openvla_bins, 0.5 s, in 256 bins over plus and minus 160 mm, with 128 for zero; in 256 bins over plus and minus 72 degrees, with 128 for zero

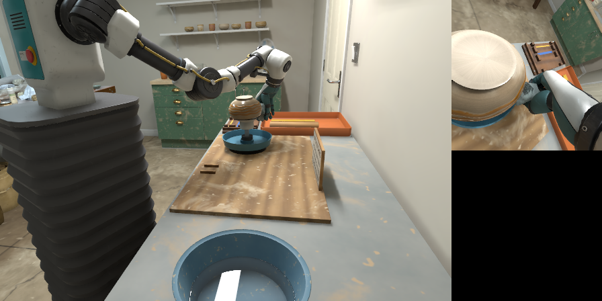R 159 -132 1139, 13 98 17, -43 -10 90, 0, tips 16 46 121, 23 58 125, 4 56 125, -13 51 122, -28 54 109. Base. Camera 412, -5 -93 -36

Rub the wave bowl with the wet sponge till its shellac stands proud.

141 137 104 130 141 133 0 128 128 128 128 128 128 128 128 128 128 128 128 128 128 128 128 128 128
